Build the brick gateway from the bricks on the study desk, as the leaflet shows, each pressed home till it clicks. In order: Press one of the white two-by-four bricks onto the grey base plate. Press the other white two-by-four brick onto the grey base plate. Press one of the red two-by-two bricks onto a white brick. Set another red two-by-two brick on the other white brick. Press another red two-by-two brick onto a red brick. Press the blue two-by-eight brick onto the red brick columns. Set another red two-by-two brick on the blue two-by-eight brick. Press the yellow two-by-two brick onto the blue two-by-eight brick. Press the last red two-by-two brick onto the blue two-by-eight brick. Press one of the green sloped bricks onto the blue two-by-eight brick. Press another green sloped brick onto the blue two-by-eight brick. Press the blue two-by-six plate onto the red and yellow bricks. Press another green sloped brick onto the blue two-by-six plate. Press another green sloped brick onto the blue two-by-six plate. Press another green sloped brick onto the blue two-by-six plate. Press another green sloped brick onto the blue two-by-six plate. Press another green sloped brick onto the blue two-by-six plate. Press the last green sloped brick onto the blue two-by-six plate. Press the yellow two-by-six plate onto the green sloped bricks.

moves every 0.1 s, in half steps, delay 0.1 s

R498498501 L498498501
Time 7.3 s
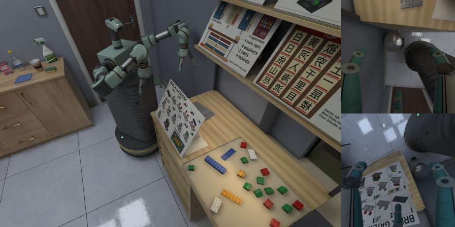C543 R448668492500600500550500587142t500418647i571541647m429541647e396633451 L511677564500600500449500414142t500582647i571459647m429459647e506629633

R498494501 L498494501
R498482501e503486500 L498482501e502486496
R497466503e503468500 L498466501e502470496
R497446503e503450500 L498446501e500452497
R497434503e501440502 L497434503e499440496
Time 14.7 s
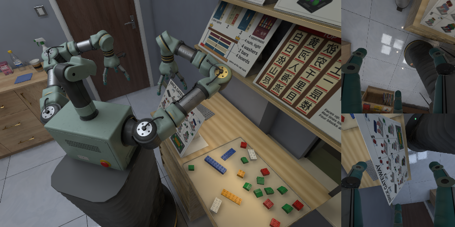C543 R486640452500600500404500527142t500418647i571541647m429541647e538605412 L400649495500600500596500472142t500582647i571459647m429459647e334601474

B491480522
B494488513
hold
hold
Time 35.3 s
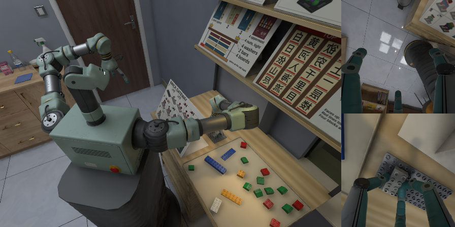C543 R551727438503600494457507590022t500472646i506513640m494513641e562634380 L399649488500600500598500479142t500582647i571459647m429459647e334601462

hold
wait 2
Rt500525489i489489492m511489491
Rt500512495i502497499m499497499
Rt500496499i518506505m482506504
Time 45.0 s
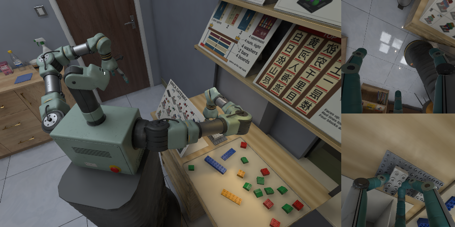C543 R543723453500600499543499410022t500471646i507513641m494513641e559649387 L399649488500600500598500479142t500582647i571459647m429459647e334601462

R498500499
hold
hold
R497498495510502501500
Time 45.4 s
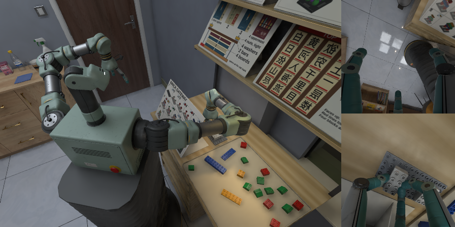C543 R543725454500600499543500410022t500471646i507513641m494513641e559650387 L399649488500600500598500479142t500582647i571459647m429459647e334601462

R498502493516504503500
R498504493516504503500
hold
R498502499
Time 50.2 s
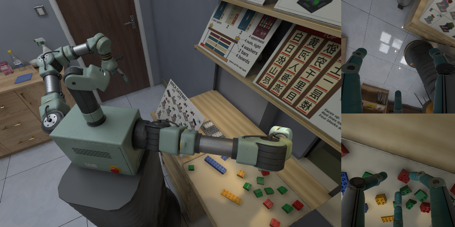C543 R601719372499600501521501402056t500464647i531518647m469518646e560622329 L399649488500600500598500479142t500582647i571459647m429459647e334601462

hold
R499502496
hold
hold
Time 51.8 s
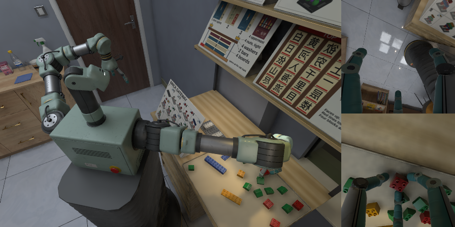C543 R603728370499600500519500402048t500468647i527516647m472516647e561625333 L399649488500600500598500479142t500582647i571459647m429459647e334601462

Rt500512500i488493499m511493499
Rt500512500i489493500m511494500
Rt500501499i498499499m501500499
Rt500505496i490495494m510495494
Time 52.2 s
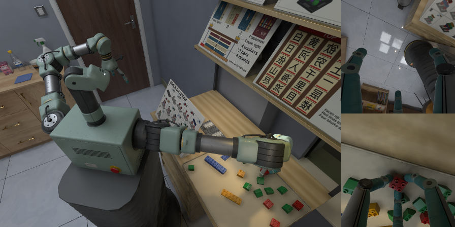C543 R603728370500600500519500402032t500478647i521512648m478512648e561625333 L399649488500600500598500479142t500582647i571459647m429459647e334601462

R498498499t500515492i478488487m522489488
Rt500523488i470484480m531484481
Rt500521489m530485482
R498484499m529485482
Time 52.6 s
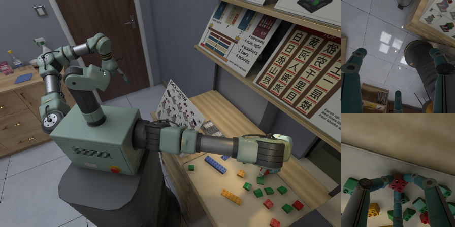C543 R603728370499600500519500402029t500480645i520510646m479511646e561625333 L399649488500600500598500479142t500582647i571459647m429459647e334601462

R498462499
R491446508t500519490
R479440525
R457448554500498500500
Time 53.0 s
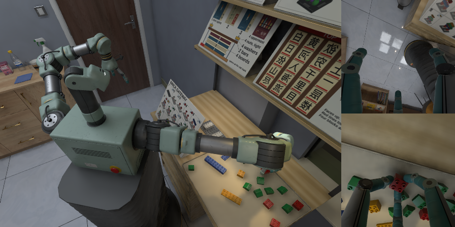C543 R603724370500600500519500402028t500481645i520510646m479511646e560623331 L399649488500600500598500479142t500582647i571459647m429459647e334601462

R434466588500496500500
R418482612500492500500
R409492626500490500500
R405494631500488500500
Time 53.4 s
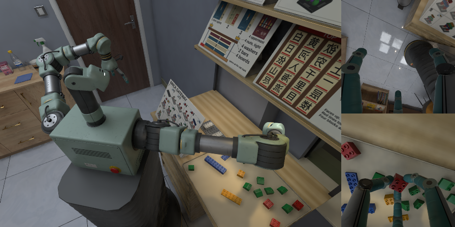C543 R594718382500600500521500402028t500481645i520510646m479511646e560622332 L399649488500600500598500479142t500582647i571459647m429459647e334601462

R405494631500488500500i470486481m529486482
R403494631500488500500
R405494631502486501500
R405494631502486501500
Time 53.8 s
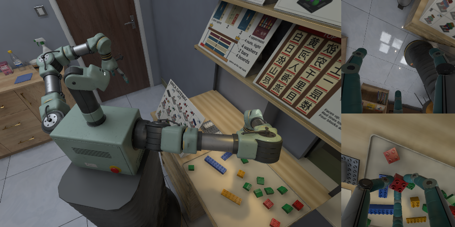C543 R579717404500600500528500404028t500481645i520511646m479511646e563629341 L399649488500600500598500479142t500582647i571459647m429459647e335601462

R405494631502486501500e507560607
R403494631500486500500
R403492632501486498500
R406492629501488498500
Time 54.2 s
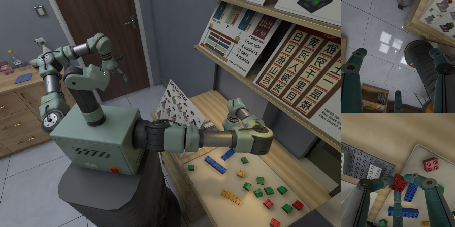C543 R564717425499600500535501406028t500481645i520511646m479511646e565638357 L399649488500600500598500479142t500582647i571459647m429459647e334601462

R409494626503490499500
R416494616502492501500i470487481m530486481
R426496600502494501500
R442504576500496500500
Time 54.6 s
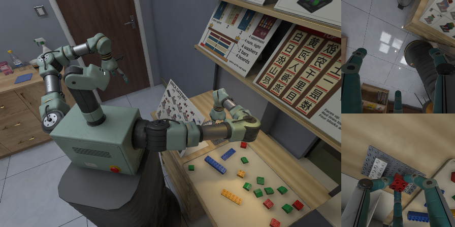C543 R549716446499600501541501409028t500481645i520511646m479511646e562646377 L399649488500600500598500479142t500582647i571459647m429459647e334601462

R461516548
R477522524
hold
hold
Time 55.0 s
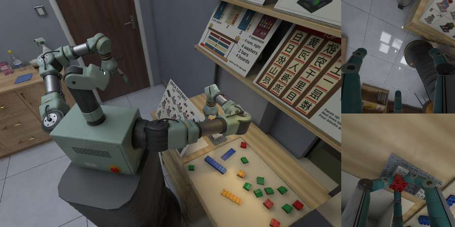C543 R542719456499600500542501409028t500481645i520511646m479511646e558649388 L399649488500600500598500479142t500582647i571459647m429459647e334601462

hold
Rt500518491i469487481m531487481
hold
R499498497500498500500
R498502493497496497500
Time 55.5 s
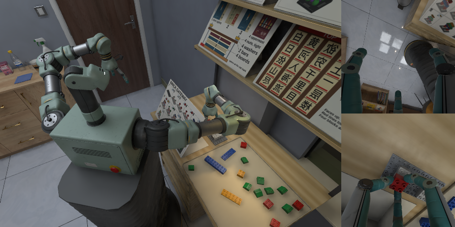C543 R542720457499600501543501410028t500481645i520511646m479511646e558650388 L399649488500600500598500479142t500582647i571459647m429459647e334601462

R499506489495494496500
R497506491495494496500
R497506495
R496504499
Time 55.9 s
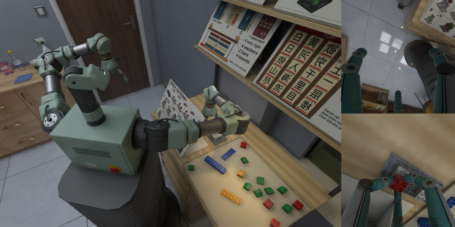C543 R542721455501600498545498411028t500481645i520511646m479511646e558650388 L399649488500600500598500479142t500582647i571459647m429459647e334601462

R498504499
R498502499
R498502499
hold
hold
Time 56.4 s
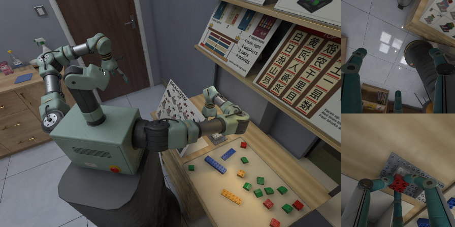C543 R542722456501600498545498411028t500481645i520512646m479511646e558650389 L399649488500600500598500479142t500582647i571459647m429459647e334601462

R499506497t500517492m532488481
R499512497
R499518497
R499522497
R499522497
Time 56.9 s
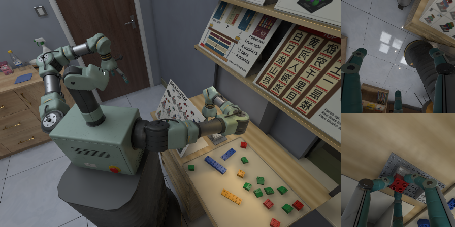C543 R542722456501600498545498411028t500482644i520512646m479512646e558651389 L399649488500600500598500479142t500582647i571459647m429459647e334601462

R499520497t500518490i472483482m529484483
R499512497
R499506497
R499504497
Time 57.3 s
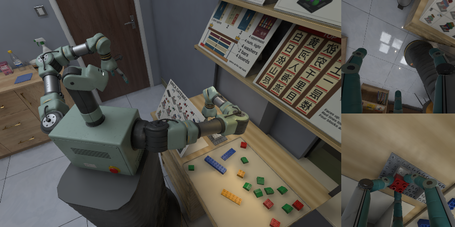C543 R542723456501600498545498411027t500482644i520511645m479511645e557651389 L399649488500600500598500479142t500582647i571459647m429459647e335601462

hold
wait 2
R499500497t500510496i485491493m516492493
R499498497t500501500i499500500m501500500
Rt500499500i501501500m499501500
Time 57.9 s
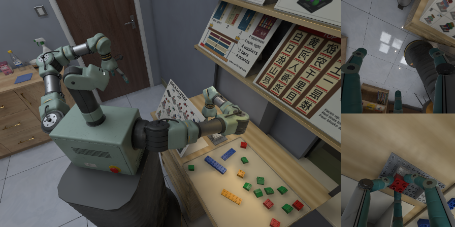C543 R542722456501600498545498411028t500481645i520511646m478511646e557651389 L399649488500600500598500479142t500582647i571459647m429459647e335601462

R499496497t500498500i502501500m498501500
R499486497t500497500i503501500m498501500
R499472497t500491500i506503500m494504500
R499460497t500490501i506504500m494504500
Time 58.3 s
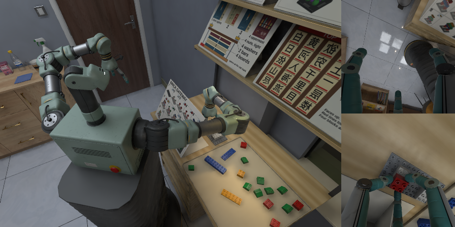C543 R542722456501600498546497411035t500478645i523513646m475513646e558650389 L399649488500600500598500479142t500582647i571459647m429459647e334601462

R497458497t500492501m497503500
Rt500495501
R498482499
hold
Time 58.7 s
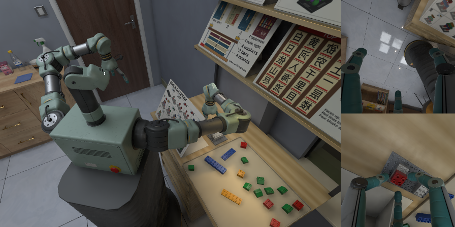C543 R542716455501600498546498411049t500468646i529517646m471516646e558648389 L399649488500600500598500479142t500582647i571459647m429459647e334601462

hold
hold
R499498496502500501500t500503500i497498500m503499500
R500496494506500502500t500504500m503498500
Rt500504500
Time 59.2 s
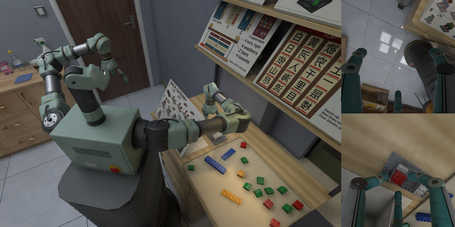C543 R542716456501600498546498411049t500468646i528516646m472516646e558647389 L399649488500600500598500479142t500582647i571459647m429459647e334601462

Rt500504501i497498501m503498501
R497498497t500504501i497498501m503498501
Rt500505500i496498500m504498500
Rt500506500i495497500m505497500
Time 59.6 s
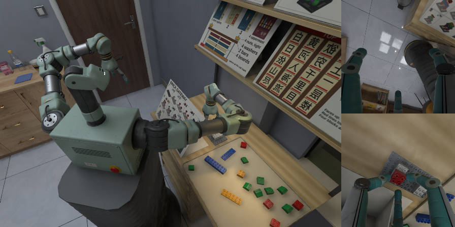C543 R542716455500600500546500411040t500473647i525514647m475514647e559647387 L399649488500600500598500479142t500582647i571459647m429459647e334601462

Rt500506500i495497500m505497500
Rt500505500i495497500m504498500
Rt500506500i495497500m505497500
Rt500506500i495497500m505497500
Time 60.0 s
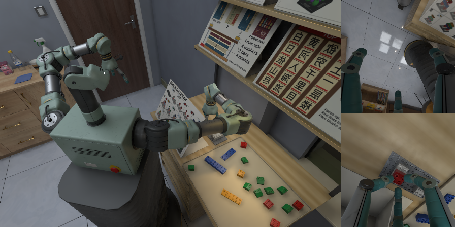C543 R542716455500600500546500411027t500480647i519511647m481511647e559648387 L399649488500600500598500479142t500582647i571459647m429459647e334601462

Rt500506500i495497500m505497500
Rt500506500i495497500m505497500
Rt500506500i495497500m505497500
Rt500506500i495497500m505497500
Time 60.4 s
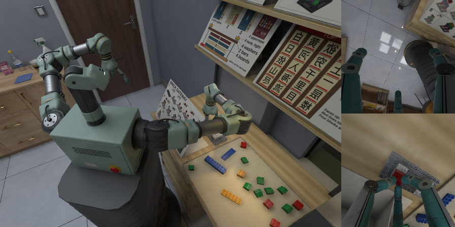C543 R542716455500600500546500411013t500488647i514508647m486508647e559648387 L399649488500600500598500479142t500582647i571459647m429459647e334601462

Rt500506500i495497500m505497500
R498502499i495497499m505497499
R498506499i494497499m505497499
R498514499t500505497i495497497m505497497
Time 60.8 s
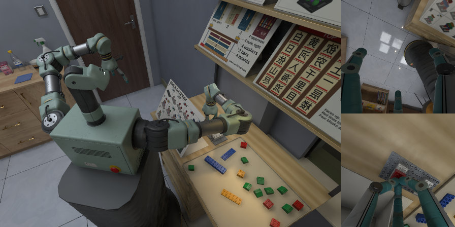C543 R542716455500600500546500411001t500494648i509505647m491505647e559648387 L399649488500600500598500479142t500582647i571459647m429459647e334601462

R499518497t500515491i482490488m517490488
R499522497t500526482i470482473m530482474
R499524496t500532475i463478461m537478462
R500524494497500501500i464477462m536478463
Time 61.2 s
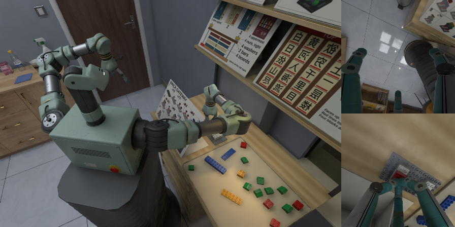C543 R542718456500600501546501411000t500496646i505505646m494505646e559649387 L399649488500600500598500479142t500582647i571459647m429459647e334601462

R501526492
R501526492t500529477
hold
R501526490
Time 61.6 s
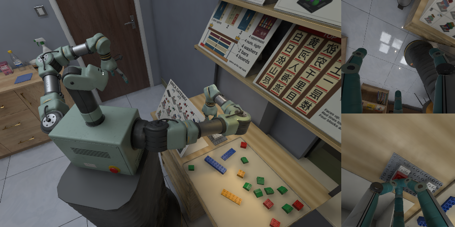C543 R541718456500600502546502411000t500498644i505506646m495506646e559649387 L399649488500600500598500479142t500582647i571459647m429459647e334601462

Rt500528478
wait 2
R501506490t500524482i469478468m531479469
R504488489t500504494i487489487m513490487
R512480481496504499500t500482501i512504499m488504499
R526474471498508499500t500477501i522510501m479511501
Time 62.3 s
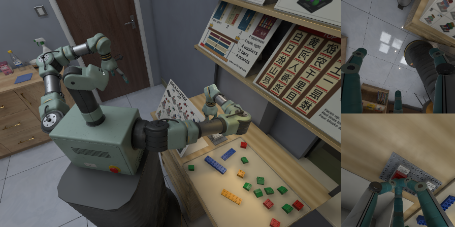C543 R542718455500600500545500411000t500494645i505504645m494504645e559649387 L399650488500600499598500479142t500582647i571459647m429459647e335601462

R550478449500520500500t500477503
R574488427500534500500i514508502
R595498409500550500500
R608504400500562500500t500498500
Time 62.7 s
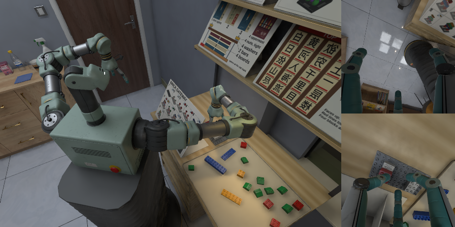C543 R550715447500600500534500406043t500471647i526515646m474515646e561646380 L399649488500600500598500479142t500582647i571459647m429459647e334601462

R616506395500572500500
R617506393500576500500
R613504396501572498500
R608504400501564498500
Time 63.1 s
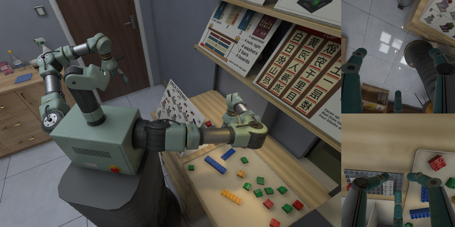C543 R569717430499600500495500400046t500469647i527516646m473515646e564642364 L399649488500600500598500479142t500582647i571459647m429459647e334601462

R594502411501552498500
R579504425500538500500
R555514448500524500500
R531524468
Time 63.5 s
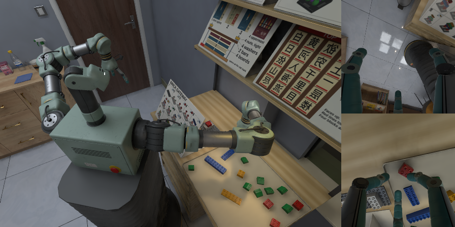C543 R585718417499600500467500405046t500469647i527516646m473515646e565637353 L399649488500600500598500479142t500582647i571459647m429459647e334601462

R514522483
hold
hold
hold
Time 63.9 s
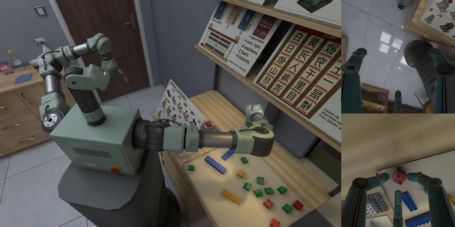C543 R588721414499600500464500407046t500469647i527516646m473515646e564637352 L399649488500600500598500479142t500582647i571459647m429459647e334601462

hold
R499496497500542500500
R499496496500586500500
R501496496500622500500
R501496496498636499500
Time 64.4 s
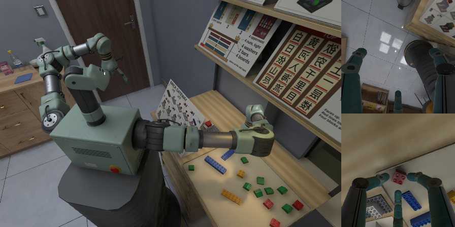C543 R588721414499600500448500415046t500469647i527516646m473515646e564637352 L399649488500600500598500479142t500582647i571459647m429459647e334601462

R499496496498640499500
R499498496500640500500
R499498496501640498500
R499496496501634498500
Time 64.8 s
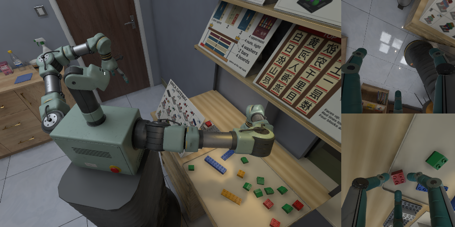C543 R588721413500600500403500474046t500469647i527516646m473515646e564637352 L399649488500600500598500479142t500582647i571459647m429459647e334601462

R499496496500598500500
hold
hold
R498496499500506500500
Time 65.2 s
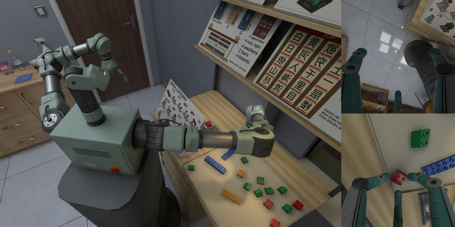C543 R589721413500600500406500533046t500469647i527516646m473515646e564637351 L399649488500600500598500479142t500582647i571459647m429459647e334601462

hold
hold
R498512499500502500500
R496526499
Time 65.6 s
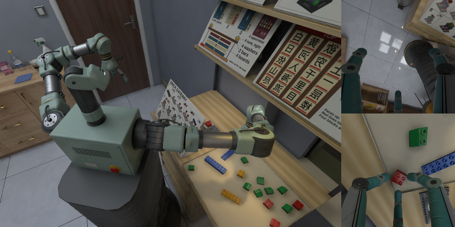C543 R589721413500600500407500536046t500469647i527516646m473515646e564637351 L399649488500600500598500479142t500582647i571459647m429459647e334601462

R496534499
R496530499500502500500
R499520497
hold
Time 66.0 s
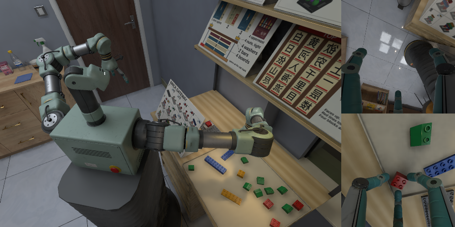C543 R588726413499600500407499537046t500469647i527516646m473515646e564639353 L399649488500600500598500479142t500582647i571459647m429459647e334601462

Rt500499500
hold
hold
R498498499t500503500i497498500m503498500
Rt500511500i490494500m510494500
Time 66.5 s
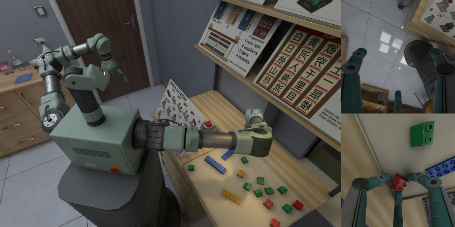C543 R588728413500600500407500537045t500471646i527516646m473515646e564640353 L399649488500600500598500479142t500582647i571459647m429459647e334601462

Ri490494500m510494500
Rt500510500i490494500m510494500
Rt500501498i493497496m507497496
Rt500510494i482491489m518491489
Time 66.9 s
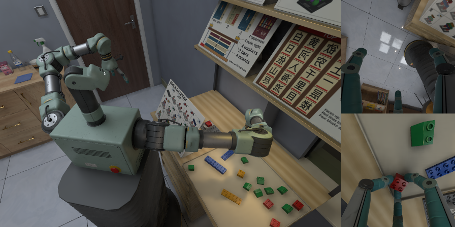C543 R588728413500600500407500537030t500480647i522512648m478511648e564640353 L399649488500600500598500479142t500582647i571459647m429459647e334601462

Rt500519489i472485481m528486481
Rt500520489i471486481m529486481
R498492499
R496472499t500518490m528487483
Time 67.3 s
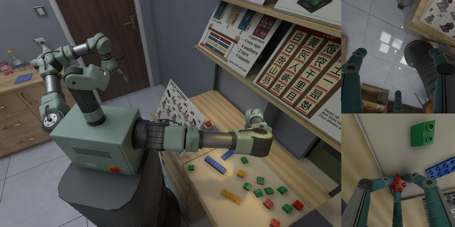C543 R589728413499600500407500537027t500481645i521510646m479510646e564640353 L399649488500600500598500479142t500582647i571459647m429459647e334601462

R494450500501502498500
R475438511501508498500
R448438525500520500500
R410452544500548500500
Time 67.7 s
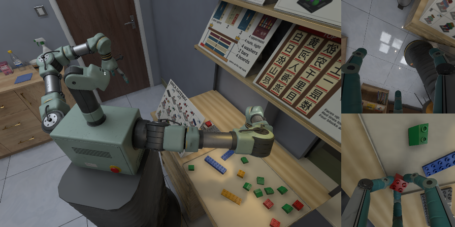C543 R588722414500600500408500538027t500482644i521510646m479510646e564637351 L399649488500600500598500479142t500582647i571459647m429459647e334601462

R379464562499574502500
R363476571499592502500e501524549
R363482573500596500500
R379492564500580500500
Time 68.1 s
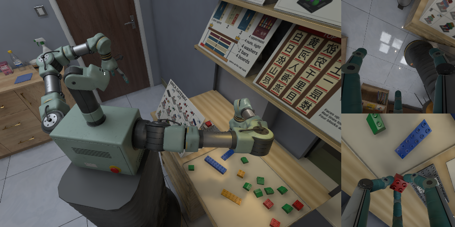C543 R571716422500600500425500566027t500482644i521510645m479510646e565638354 L399649488500600500598500479142t500582647i571459647m429459647e334601462

R400502550500558500500
R433520531500534500500i471487483m529488483
R463532516
R484530503
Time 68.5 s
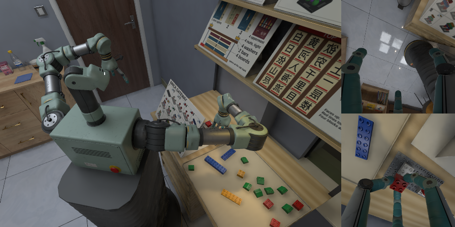C543 R554716432500600500455500589027t500482644i521510646m479510646e564643363 L399649488500600500598500479142t500582647i571459647m429459647e334601462

hold
hold
hold
hold
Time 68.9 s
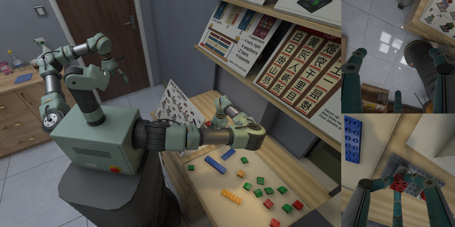C543 R553720432500600500457500590027t500482644i521510646m480510646e564645364 L399649488500600500598500479142t500582647i571459647m429459647e334601462

R498500499506500502500
R497504501510500503500
R498506499t500517491i470488482m529488482
hold
